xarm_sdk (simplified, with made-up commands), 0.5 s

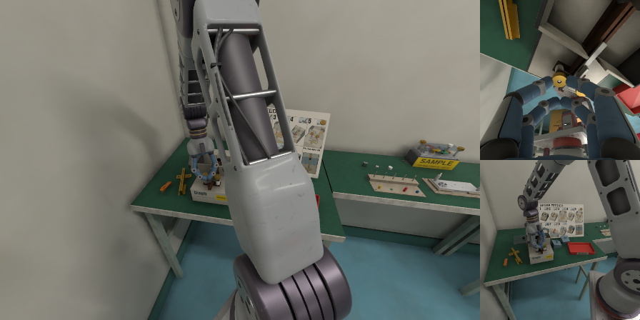R 702 -197 928, -25 14 -96, -48 -88 0, 18, tips 18 -17 147, 18 16 146, -18 7 143, -18 -7 143. Base. Head -50 37. Camera 270 123 1388, 51 -62 -60, -77 -64 0
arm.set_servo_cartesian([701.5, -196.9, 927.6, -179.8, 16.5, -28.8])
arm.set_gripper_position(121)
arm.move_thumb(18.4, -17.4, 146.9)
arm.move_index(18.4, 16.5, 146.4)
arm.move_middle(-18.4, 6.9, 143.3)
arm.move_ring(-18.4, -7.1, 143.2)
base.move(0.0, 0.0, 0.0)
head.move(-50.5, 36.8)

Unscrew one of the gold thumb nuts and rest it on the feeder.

arm.set_servo_cartesian([703.2, -214.5, 926.7, -179.9, 16.7, 36.1])
arm.set_gripper_position(19)
arm.move_thumb(18.3, -5.7, 142.9)
arm.move_index(18.4, 4.5, 142.4)
arm.move_middle(-18.4, 3.4, 141.8)
arm.move_ring(-18.4, -3.6, 141.7)
base.move(0.0, 0.1, 0.0)
